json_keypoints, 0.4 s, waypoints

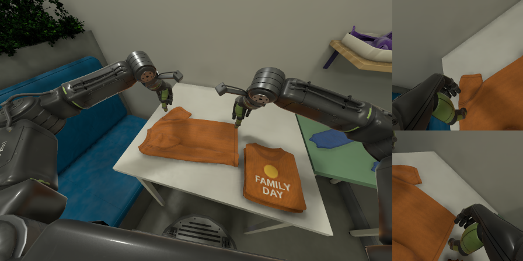R 490 -91 127, -8 1 -100, 100 1 -8, 37, tips 15 21 124, 21 72 125, 4 73 125, -13 73 121, -27 75 109. L 547 209 125, -9 0 -100, -100 0 9, 37, tips 15 -21 124, 21 -72 125, 4 -73 125, -12 -73 122, -27 -75 110. Base. Head 9 49. Camera 100 12 493, 65 10 -75, 15 -99 0
{"right": {"points": [500.1, -91.9, 246.5, 461.8, -91.1, 129.3, 518.3, -90.7, 124.5], "thumb": [15.1, 20.9, 124.2], "index": [21.1, 72.4, 125.4], "middle": [3.8, 72.8, 124.8], "ring": [-12.7, 73.2, 121.5], "little": [-27.3, 74.9, 109.0]}, "left": {"points": [557.5, 209.1, 244.4, 519.0, 209.0, 127.3, 575.4, 208.7, 122.5], "thumb": [15.2, -20.8, 124.5], "index": [20.7, -72.2, 125.2], "middle": [4.0, -72.5, 125.5], "ring": [-12.3, -73.1, 121.6], "little": [-27.2, -74.6, 109.5]}, "base": [0.0, 0.0, 0.000], "head": [0.149, 0.851]}

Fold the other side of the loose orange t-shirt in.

{"right": {"points": [507.1, -92.6, 245.0, 474.2, -91.6, 127.0, 523.0, -91.2, 123.5], "thumb": [15.2, 27.4, 123.7], "index": [21.1, 67.9, 124.9], "middle": [3.8, 70.9, 124.8], "ring": [-12.7, 69.2, 121.5], "little": [-27.3, 71.9, 109.0]}, "left": {"points": [565.7, 205.2, 243.1, 532.5, 206.5, 125.2, 581.4, 204.3, 121.7], "thumb": [15.2, -27.3, 123.5], "index": [20.7, -69.2, 125.2], "middle": [4.0, -69.0, 125.0], "ring": [-12.3, -69.2, 121.6], "little": [-27.2, -71.6, 109.5]}, "base": [0.0, -0.3, 0.000], "head": [0.150, 0.851]}
